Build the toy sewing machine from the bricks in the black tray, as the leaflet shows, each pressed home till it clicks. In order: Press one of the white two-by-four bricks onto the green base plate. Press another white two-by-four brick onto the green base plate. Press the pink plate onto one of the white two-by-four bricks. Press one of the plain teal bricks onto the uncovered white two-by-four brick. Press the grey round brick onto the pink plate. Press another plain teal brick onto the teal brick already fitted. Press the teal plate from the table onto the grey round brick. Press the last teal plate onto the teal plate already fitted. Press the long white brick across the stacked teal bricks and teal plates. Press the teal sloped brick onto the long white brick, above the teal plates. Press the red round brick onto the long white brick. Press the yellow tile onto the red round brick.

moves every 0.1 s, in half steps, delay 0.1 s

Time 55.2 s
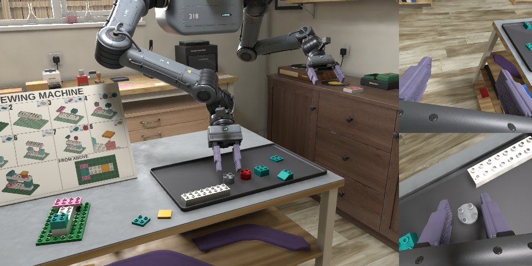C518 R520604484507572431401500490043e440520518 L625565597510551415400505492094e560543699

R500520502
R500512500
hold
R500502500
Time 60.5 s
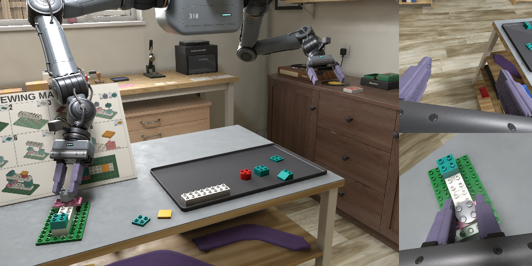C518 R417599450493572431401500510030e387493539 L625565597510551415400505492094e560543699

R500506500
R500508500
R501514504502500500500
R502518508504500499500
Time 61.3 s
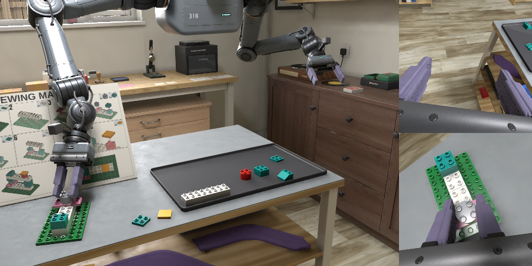C518 R417601450493572431401500511030e388494538 L625565597510551415400505492094e560543699

R500520512
hold
hold
R502512508502500500500
R501506504500500500514
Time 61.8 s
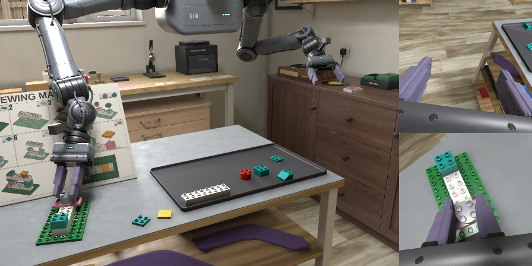C518 R417601450493572431401500511030e388494538 L625565597510551415400505492094e560543699

R500504502
hold
hold
hold
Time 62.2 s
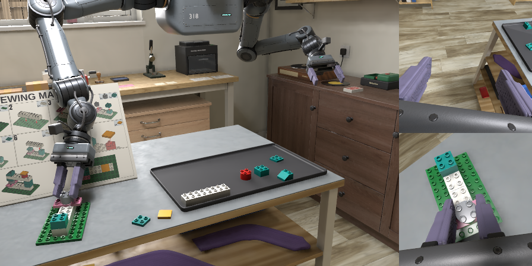C518 R417601450492572431401500511030e388494538 L625565597510551415400505492094e560543699

hold
hold
R500490500
R500480500
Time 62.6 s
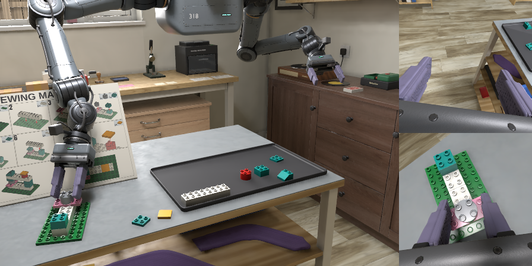C518 R417602450493572431401500511044e388494538 L625564597510551415400505492094e560543699

R500472500
R502466500
R513464504500498500500
R531468510500496500500
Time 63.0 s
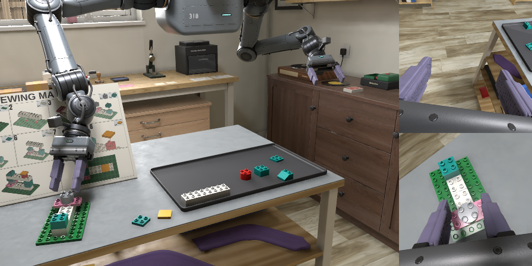C518 R417596450493572431401500511044e386491540 L625564597510551415400505492094e560543699

R554474518500492500500
R574482526500490500500
R590488531500488500500
R598494534500486500500
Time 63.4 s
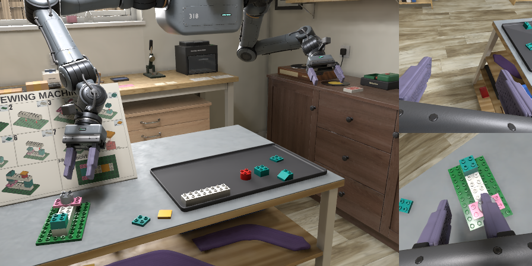C518 R428590454496572431400500506044e385490541 L625565597510551415400505492094e560543699

R603498535500486500500e521506473
R603500535500488500500
R602498533500488500500
R601502537500486500500
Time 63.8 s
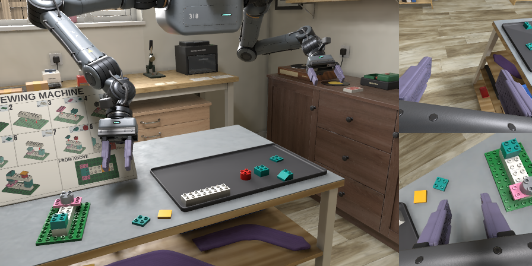C518 R450589462503572431400500496044e389492536 L625565597510551415400505492094e560543699

R603502537500486500500
R603500535500486500500
R603500535500486500500
R601500537500486500500e552520463
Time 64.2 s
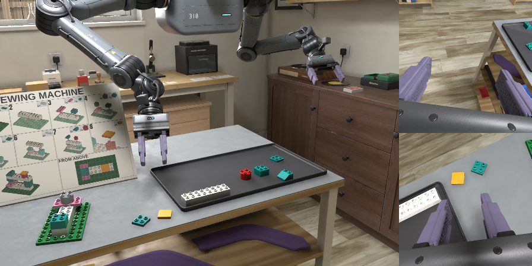C518 R473589470510572431401500485044e397497529 L625564597510551415400505492094e560543699

R601500535500486500500e558520462
R600500533500488500500e562526465
R603506535500488500500e567530468
R603512537502486500500e572530472
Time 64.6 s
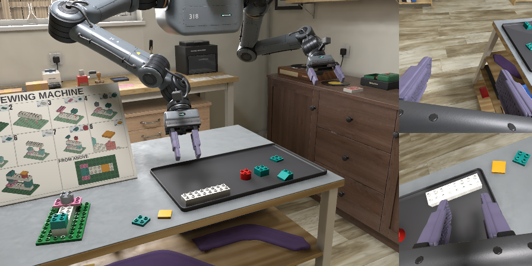C518 R495589478517572432403500475044e410502522 L625565597510551415400505492094e560543699

R601518535502486500500
R601520535500486500500
R601522537500486500500
R601522535500488500500
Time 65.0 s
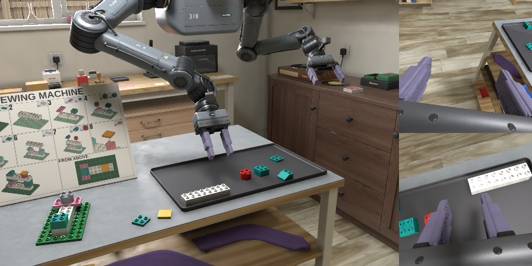C518 R517592486524572435406500465044e427509517 L625565597510551415400505492094e560543699

R592524533500488500500
R581522529500488498500
R566522524500490498500
R549520519500494500500
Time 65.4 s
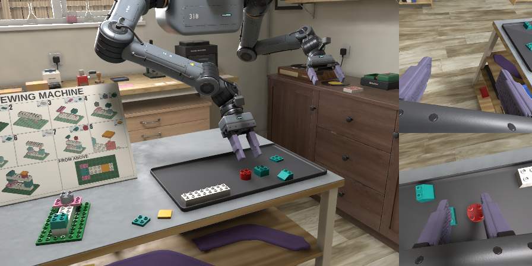C518 R538597493530572437410500457044e443516515 L625564597510551415400505492094e560543699

R531518512500496500500
R517514505
hold
R500502502
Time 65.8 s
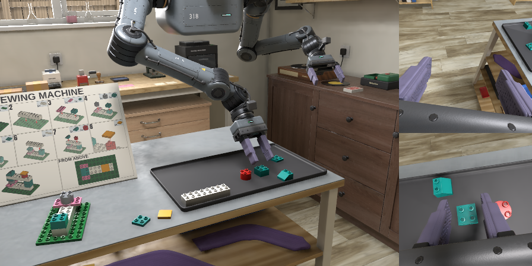C518 R546601496532572438411500454044e451518516 L625565597510551415400505492094e560543699

hold
hold
R500510498
R500520498
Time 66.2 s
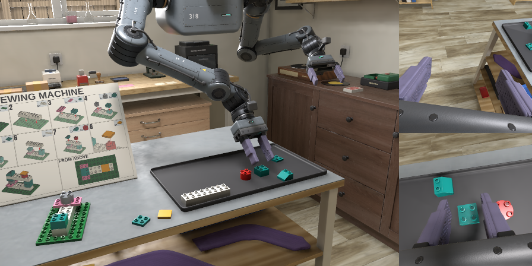C518 R546602496532572438411500454044e451518516 L625565597510551415400505492094e560543699

R500528502
R500530502
R500524500
R500514498
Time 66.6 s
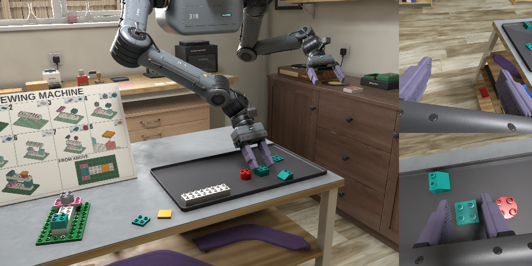C518 R546607496532572438411500454044e453519517 L625565597510551415400505492094e560543699

R500506500
hold
hold
R500500500500498500460
R500500500500498500460
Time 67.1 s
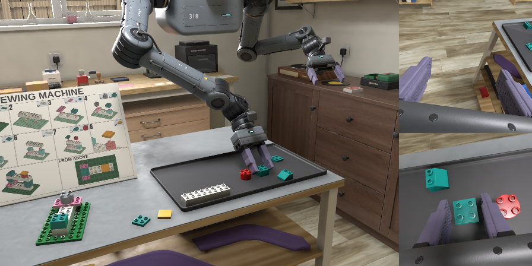C518 R546609496532572438411500454044e454520517 L625565597510551415400505492094e560543699

R500500500500500500460
hold
R500500500500500500469
hold
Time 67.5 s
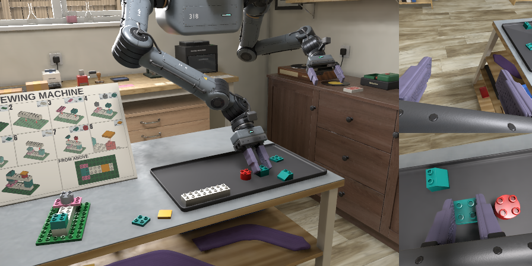C518 R546609496533572439412500453031e454519517 L625565597510551415400505492094e560543699

R500494500
R500484500
R500474500
R500466498
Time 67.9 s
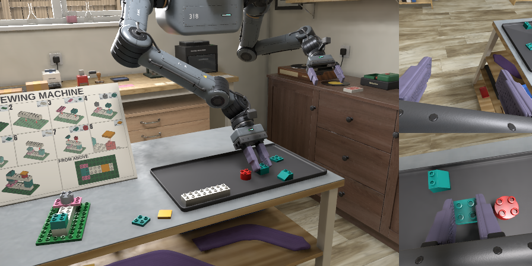C518 R546607496533572439412500453031e453519517 L625565597510551415400505492094e560543699

R493462495
R484460489500502500500
R463464479500504500500
R443470469500504500500
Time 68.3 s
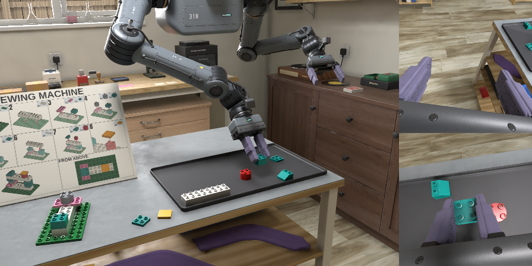C518 R543598495532572438411500454031e449517516 L625564597510551415400505492094e560543699

R427474459500506500500
R415476452500508500500
R411482450500506500500
R408486449500506500500
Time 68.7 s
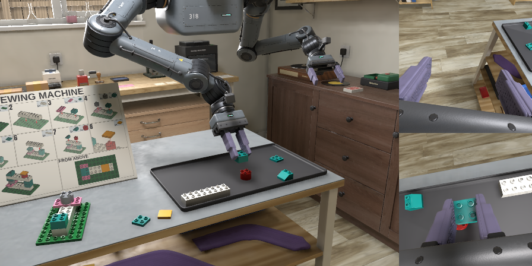C518 R527593485529572437409500458031e434511515 L625564597510551415400505492094e560543699

R409490451500508500500
R411492450500508500500
R411496450500506500500
R409500451500506500500e443468519
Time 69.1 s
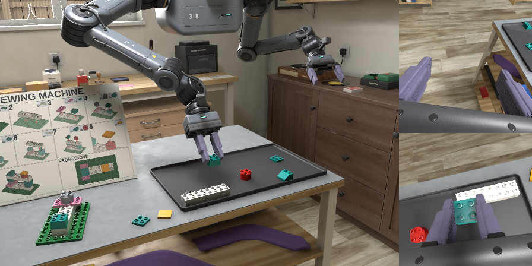C518 R507591474526572436407500463031e419504518 L625564597510551415400505492094e560543699

R409500451500508500500
R410498448500508500500
R408500449500506500500
R409500451500506500500
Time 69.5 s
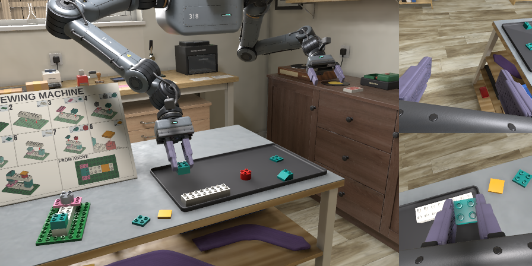C518 R487591463523572434405500468031e407498523 L625564597510551415400505492094e560543699

R409500451500508500500
R411500450500508500500
R410500448500506500500
R408500449498506500500
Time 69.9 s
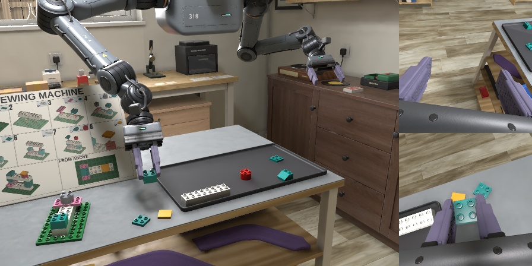C518 R467591451519572433404501473031e399495528 L625565597510551415400505492094e560543699

R409500451498508502500e482488514
R409500453500508502500e487486509
R411500450500506500500
R408504449500506500500
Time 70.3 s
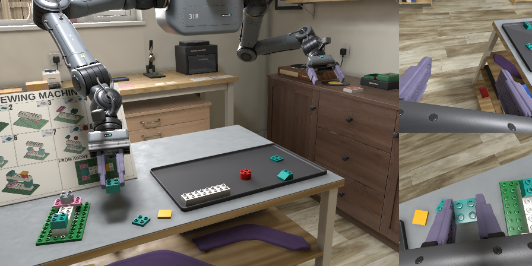C518 R447591440515572432403500478031e395493531 L625565597510551415400505492094e560543699

R413508452500508500500
R422510458500506500500
R436510464500506500500
R448510472
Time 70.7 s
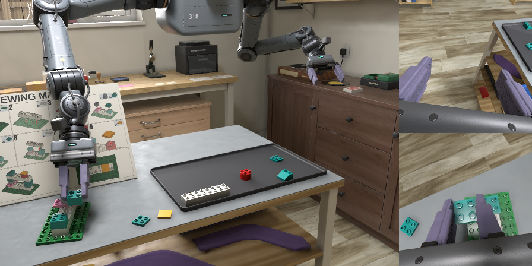C518 R429593430512572432402500482031e395494531 L625564597510551415400505492094e560543699

R466510480
R479508488500502500500
R491508494
R496510499
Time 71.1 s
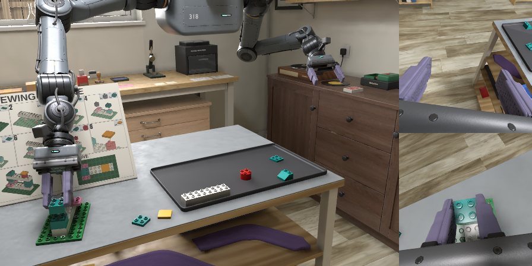C518 R422595426511572432401500484031e397496530 L625565597510551415400505492094e560543699

R500512500
R500510500
R500506500
hold
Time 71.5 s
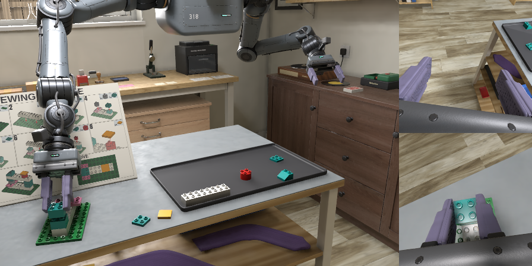C518 R421597426511572432401500484031e398497529 L625564597510551415400505492094e560543699

hold
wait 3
R500502502
R500504502
R500506500
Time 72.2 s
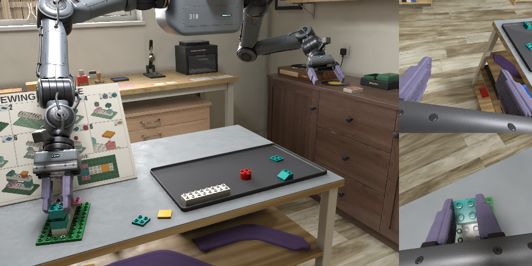C518 R422597426511572432401500484031e398497529 L625565597510551415400505492094e560543699

R500508500
R501512504
R499518506502500502500
R500518508504500501500
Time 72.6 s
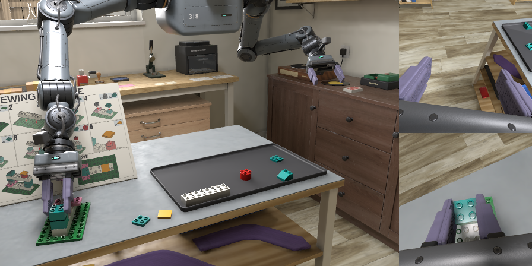C518 R422598426511572431401500484031e398498529 L625565597510551415400505492094e560543699

hold
hold
R498516511504500501500
R498518511
R498520513
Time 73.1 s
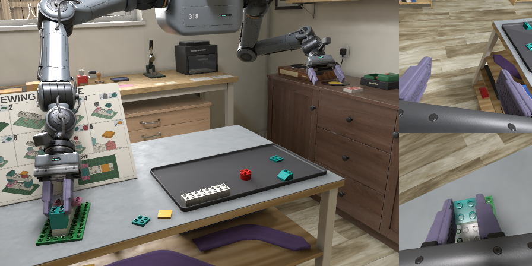C518 R422599426511572431401500484031e399499529 L625565597510551415400505492094e560543699

hold
R500512508
R501506504500500500513
R500504502
hold
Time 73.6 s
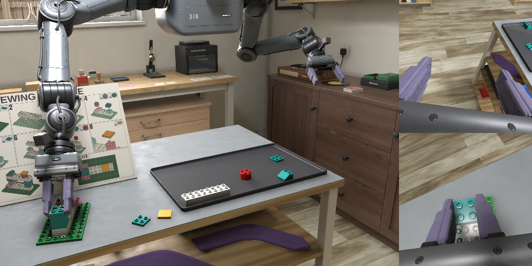C518 R422599426511571431401500485031e398499529 L625565597510551415400505492094e560543699

hold
hold
hold
R500498500
R502488500
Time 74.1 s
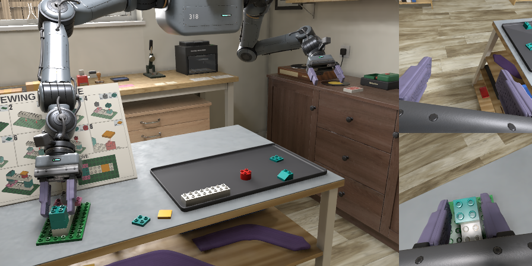C518 R422599426511572431401500484044e399499529 L625564597510551415400505492094e560543699

R500476500
R498462498
R502456500e485470507
R513458504502504500500
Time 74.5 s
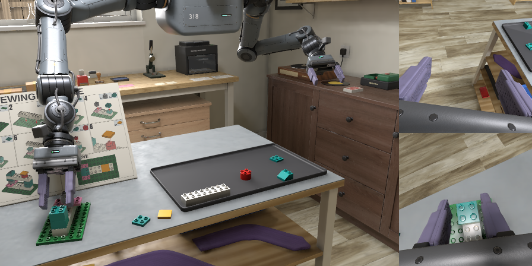C518 R422593426511572431401500485044e396496530 L625564597510551415400505492094e560543699

R525464505502510500500
R543472510504520501500
R562476514504526501500
R578482515504530499500
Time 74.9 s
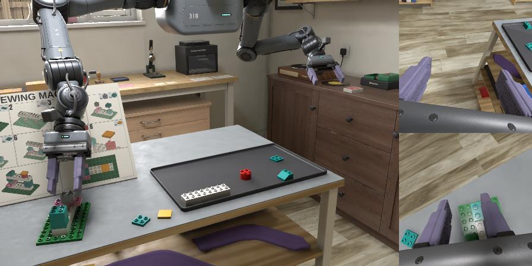C518 R429586428503573432400500495044e395492530 L625565597510551415400505492094e560543699

R581492519506534499500
R585512520508536498500
R584532520506536499500
R577548519506534501500
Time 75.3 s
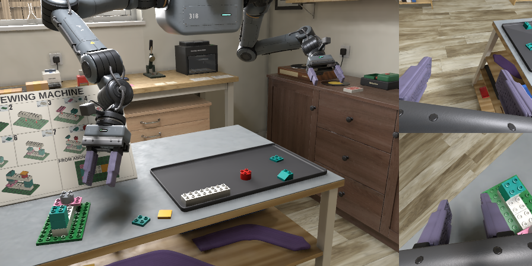C518 R447586432487576437402501521044e404493523 L625565597510551415400505492094e560543699

R569556517506530499500
R556558513504524499500e580540474
R541556512504518499500e570534482
R526548507502512500500
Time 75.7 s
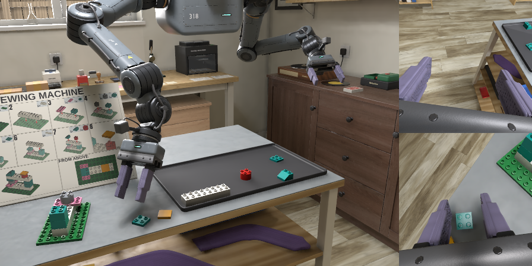C518 R460598436475578443408500540044e423503516 L625565597510551415400505492094e560543699

R513538504
R504522501500502500500
hold
hold
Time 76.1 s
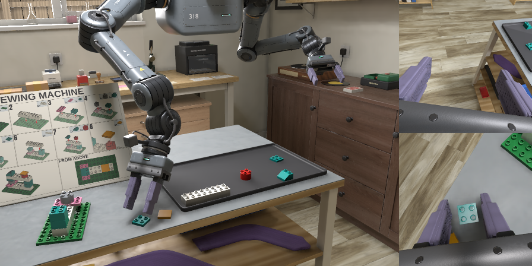C518 R463605437473579445410500544044e431508515 L625565598510551415400505492094e560543699

hold
R500508502
R500516502500498500500
R500524502
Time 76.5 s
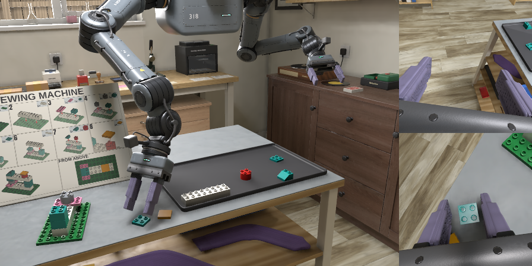C518 R463606437473579445410500544044e431508515 L625565597510551415400505492094e560543699

R498526500
R500522500
R500512500
R500504500
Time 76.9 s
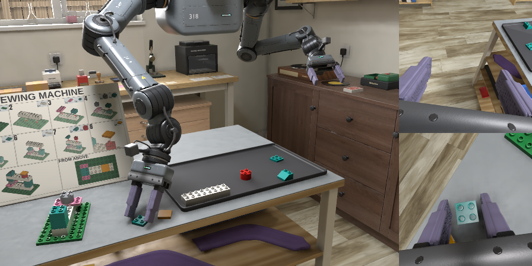C518 R463611437473579445410500543044e433511515 L625565597510551415400505492094e560543699

hold
R500500500500500500460
R500500500500500500460
R500500500500500500460
hold
R500500500500500500460
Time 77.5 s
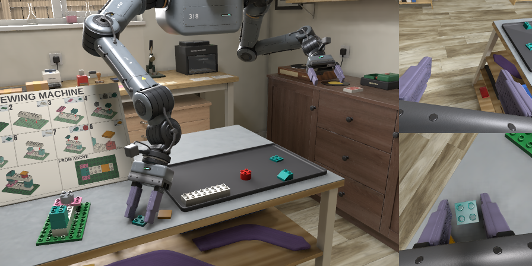C518 R463611437473579444410500543040e433511515 L625565597510551415400505492094e560543699

hold
R500498500
R500488500
R498474500
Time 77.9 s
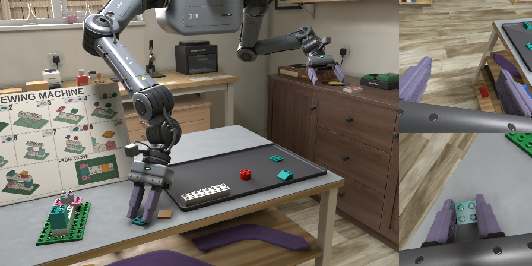C518 R463611437473579444410500543031e433511515 L625565597510551415400505492094e560543699

R488454502500496500500
R473436507500490500500
R449434512500482500500
R432444518502474500500
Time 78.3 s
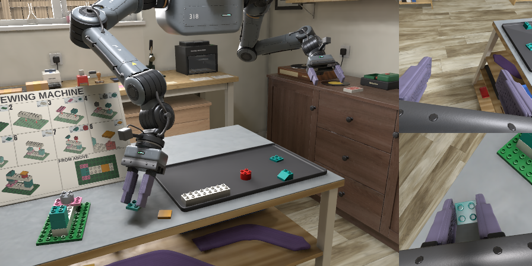C518 R459599438476579443408500538031e425505516 L625564597510551415400505492094e560543699

R419456524502468500500
R411466526500466500500
R409478526500464500500
R411490526500464500500
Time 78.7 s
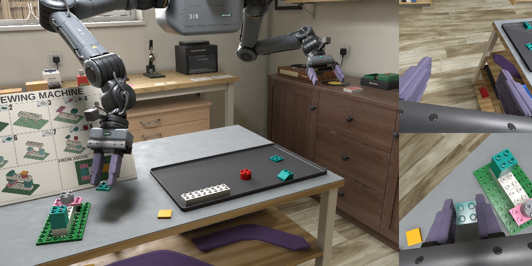C518 R441590443490579439401499516031e401494526 L625565597509551415400505492094e560543699

R417500525500466498500
R425508521500470498500
R440512518500476500500
R456510513500482500500
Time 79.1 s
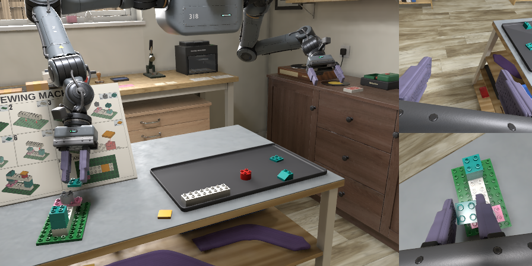C518 R423591448505579439400500491031e386489539 L625565597510551415400505492094e560543699

R471510508500490500500
R483510505500494500500
R494510501
R498512500
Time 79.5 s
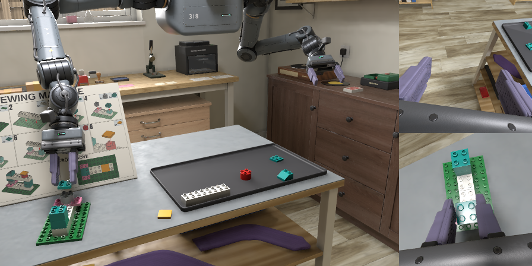C518 R418593450510579440401500484031e384488543 L625565597510551415400505492094e560543699

R502514500
R500514500
R500510500
R500506500
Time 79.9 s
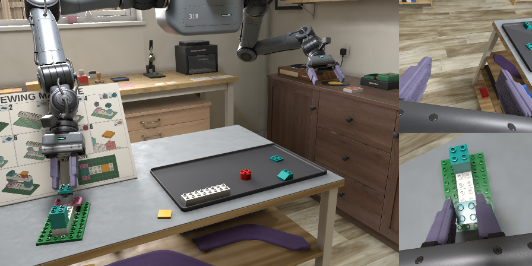C518 R418596450510579440401500484031e384489542 L625564597510551415400505492094e560543699

hold
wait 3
R500502500
hold
R500504500
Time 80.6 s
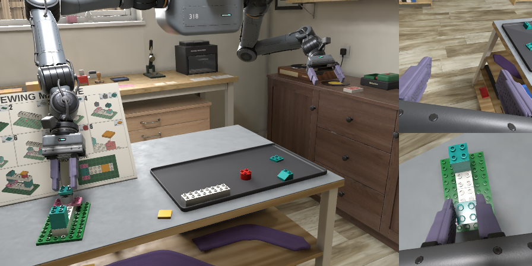C518 R418596450510579440401500484031e385490541 L625565597510551415400505492094e560543699

R500506500
R500510500
R499514504
R500518508502500502500
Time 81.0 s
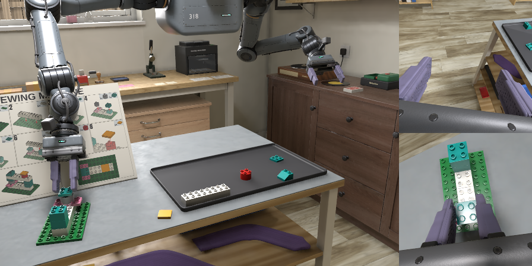C518 R418597449510579439401500484031e385490541 L625565597510551415400505492094e560543699

R500520510
R500516510504500501500
hold
hold
R499508506502500500500
